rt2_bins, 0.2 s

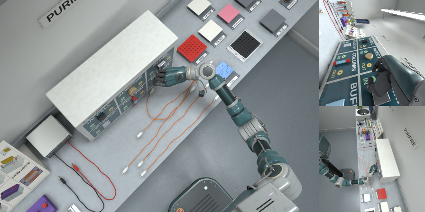R 670 -162 196, 74 36 -56, -2 86 51, 8, tips 17 30 107, 18 64 108, 7 43 74, -10 40 66, -22 39 60. Base. Camera 292 161 1483, 20 -19 -96, -66 -76 1

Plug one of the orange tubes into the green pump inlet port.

0 127 128 128 128 128 128 233 128 128 128 128 128 128 128 128 128 128 128 128 128 128 128 128 128 128
